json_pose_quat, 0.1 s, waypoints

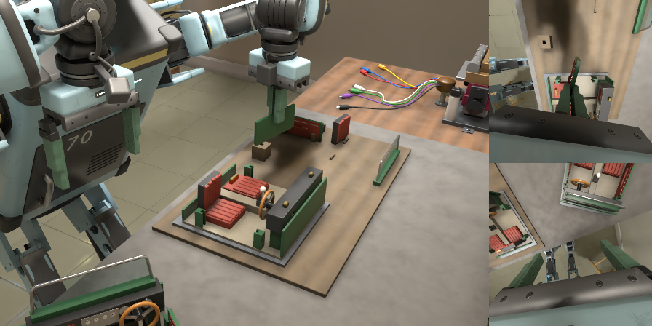R 389 -188 238, 0 0 -100, 0 -100 0, 110. L 404 217 165, 0 1 -100, 100 -9 0, 4. Base. Camera 925 -559 609, -52 68 -51, 78 62 2
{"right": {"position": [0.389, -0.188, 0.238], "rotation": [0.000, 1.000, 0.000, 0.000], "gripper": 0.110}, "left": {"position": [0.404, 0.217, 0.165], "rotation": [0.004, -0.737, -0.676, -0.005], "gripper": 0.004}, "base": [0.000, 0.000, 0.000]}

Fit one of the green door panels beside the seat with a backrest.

{"right": {"position": [0.389, -0.188, 0.237]}, "left": {"position": [0.421, 0.151, 0.171], "rotation": [0.002, -0.873, -0.488, -0.003], "gripper": 0.000}, "base": [0.000, 0.000, -0.001]}
